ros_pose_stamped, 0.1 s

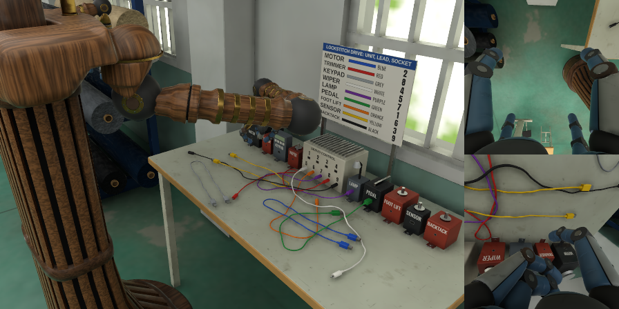R 715 -31 928, 21 32 -92, 51 77 39, 0, tips 0 33 125, 34 0 178, -1 -29 69, -34 0 178. L 400 650 1162, 0 0 -100, 67 -74 0, 195, tips 0 110 179, 110 0 179, 0 -110 179, -110 0 179. Base. Camera -351 -1149 1640, 57 69 -45, 77 -64 -2
right_pose: {position: {x: 0.7148, y: -0.0313, z: 0.9282}, orientation: {x: 0.282, y: 0.939, z: 0.189, w: 0.057}}
right_gripper: {position: 0.0000}
right_thumb: {thumb_x: 0.0000, thumb_y: 0.0328, thumb_z: 0.1246}
right_index: {index_x: 0.0335, index_y: -0.0003, index_z: 0.1777}
right_middle: {middle_x: -0.0007, middle_y: -0.0288, middle_z: 0.0686}
right_ring: {ring_x: -0.0338, ring_y: -0.0003, ring_z: 0.1778}
left_pose: {position: {x: 0.3996, y: 0.6499, z: 1.1616}, orientation: {x: 0.933, y: 0.360, z: 0.000, w: 0.002}}
left_gripper: {position: 0.1954}
left_thumb: {thumb_x: 0.0000, thumb_y: 0.1097, thumb_z: 0.1788}
left_index: {index_x: 0.1098, index_y: 0.0000, index_z: 0.1788}
left_middle: {middle_x: 0.0000, middle_y: -0.1097, middle_z: 0.1789}
left_ring: {ring_x: -0.1098, ring_y: 0.0000, ring_z: 0.1788}
base: {forward: 0.0000, left: 0.0000, turn_left: 0.000}

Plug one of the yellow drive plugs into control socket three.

right_pose: {position: {x: 0.7098, y: -0.0024, z: 0.9270}, orientation: {x: 0.182, y: 0.962, z: 0.198, w: 0.037}}
right_thumb: {thumb_x: 0.0000, thumb_y: 0.0335, thumb_z: 0.1230}
right_index: {index_x: 0.0339, index_y: -0.0003, index_z: 0.1782}
right_middle: {middle_x: 0.0006, middle_y: -0.0258, middle_z: 0.0591}
right_ring: {ring_x: -0.0343, ring_y: -0.0003, ring_z: 0.1784}
left_pose: {position: {x: 0.3996, y: 0.6501, z: 1.1615}, orientation: {x: 0.933, y: 0.360, z: 0.000, w: 0.002}}
base: {forward: 0.0002, left: 0.0000, turn_left: 0.000}
